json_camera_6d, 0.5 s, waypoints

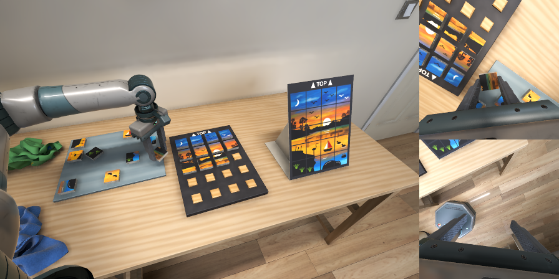R 539 172 307, 0 72 69, 96 20 -21, 128. L -193 48 726, 0 72 69, -51 60 -62, 50. Base. Head 17 44. Camera 612, 0 -72 -70
{"right": {"position": [0.539, 0.172, 0.307], "rotation": [0.291, -0.664, 0.689, 0.957, 0.203, -0.209], "gripper": 0.128}, "left": {"position": [-0.193, 0.048, 0.726], "rotation": [0.863, 0.354, -0.362, -0.506, 0.597, -0.622], "gripper": 0.050}, "base": [0.000, 0.000, 0.000], "head": [0.297, 0.767]}

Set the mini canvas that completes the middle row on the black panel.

{"right": {"position": [0.539, 0.173, 0.307], "rotation": [0.291, -0.665, 0.688, 0.957, 0.204, -0.208], "gripper": 0.128}, "left": {"position": [0.017, 0.038, 0.737], "rotation": [0.999, -0.024, 0.022, 0.033, 0.698, -0.715], "gripper": 0.043}, "base": [0.000, 0.000, 0.000], "head": [0.297, 0.767]}
